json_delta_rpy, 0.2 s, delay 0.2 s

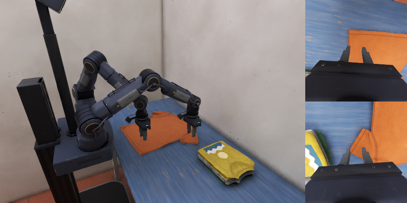R 632 -213 77, 1 0 -100, -10 99 0, 35. L 337 -147 105, -1 1 -100, -10 99 1, 35. Base. Camera 61 -980 731, 35 84 -42, 92 -40 -4

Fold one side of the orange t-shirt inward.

{"right": {"position": {"x": 0.8, "y": 0.2, "z": -3.5}}, "left": {"position": {"x": -0.8, "y": -3.6, "z": -10.5}, "rotation": {"roll": 0.0, "pitch": -0.3, "yaw": 0.1}}}
